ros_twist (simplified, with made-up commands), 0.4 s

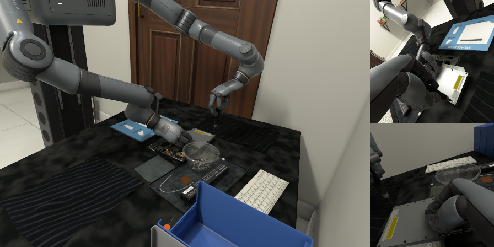R 473 162 533, 25 74 -63, 95 -32 1, 0, tips 17 38 122, 24 50 125, 6 44 71, -13 40 63. L 528 278 627, -1 -6 -100, 52 85 -6, 7, tips 16 -34 123, 24 -57 124, 6 -59 124, -14 -43 56. Base. Camera 883 -468 960, -50 74 -44, 81 59 7

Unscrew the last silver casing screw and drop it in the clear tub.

right_twist: {linear: {x: 0.000, y: 0.000, z: 0.000}, angular: {x: 0.00, y: 0.00, z: 0.00}}
right_gripper: {position: 0.000}
right_thumb: {thumb_x: 0.000, thumb_y: 0.000, thumb_z: 0.000}
right_index: {index_x: 0.000, index_y: 0.000, index_z: 0.000}
right_middle: {middle_x: 0.000, middle_y: 0.000, middle_z: 0.000}
right_ring: {ring_x: 0.000, ring_y: 0.000, ring_z: 0.000}
left_twist: {linear: {x: -0.007, y: 0.003, z: -0.009}, angular: {x: -0.04, y: -0.11, z: -1.27}}
left_gripper: {position: 0.000}
left_thumb: {thumb_x: 0.000, thumb_y: 0.000, thumb_z: 0.000}
left_index: {index_x: 0.000, index_y: 0.000, index_z: 0.000}
left_middle: {middle_x: 0.000, middle_y: 0.000, middle_z: 0.000}
left_ring: {ring_x: 0.000, ring_y: 0.000, ring_z: 0.000}
cmd_vel: {linear: {x: 0.000, y: 0.000}, angular: {z: 0.000}}
